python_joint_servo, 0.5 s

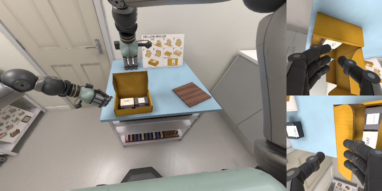R joints 135 4 -113 83 -71 23 -13, 617 11 289, 41 0 -91, -91 -3 -41, 36, tips 0 -27 145, 23 26 147, 0 26 147, -23 26 147. L joints 70 69 -62 121 -57 11 -14, 517 162 133, 27 -67 -69, 93 37 0, 13, tips 0 16 145, 23 -15 147, 0 -14 147, -23 -15 147. Torso joints 682. Base. Head -6 47. Camera 133 -5 549, 68 -7 -73, -10 -99 0
right.servo_j([2.349, 0.076, -1.968, 1.448, -1.245, 0.395, -0.233])
right.gripper.move(0.036)
right.move_thumb(0.000, -0.027, 0.145)
right.move_index(0.023, 0.026, 0.147)
right.move_middle(0.000, 0.026, 0.147)
right.move_ring(-0.023, 0.026, 0.147)
left.servo_j([1.215, 1.202, -1.084, 2.109, -0.990, 0.199, -0.250])
left.gripper.move(0.013)
left.move_thumb(0.000, 0.016, 0.145)
left.move_index(0.023, -0.015, 0.147)
left.move_middle(0.000, -0.014, 0.147)
left.move_ring(-0.023, -0.015, 0.147)
torso.move(0.682)
base.move(0.000, 0.000, 0.000)
head.move(-0.101, 0.819)

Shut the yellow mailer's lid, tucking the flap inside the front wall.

right.servo_j([2.320, -0.116, -2.182, 1.053, -1.259, 0.789, -0.480])
right.move_thumb(0.000, -0.028, 0.145)
right.move_ring(-0.023, 0.025, 0.147)
left.servo_j([1.223, 1.102, -1.169, 1.757, -1.057, 0.512, -0.729])
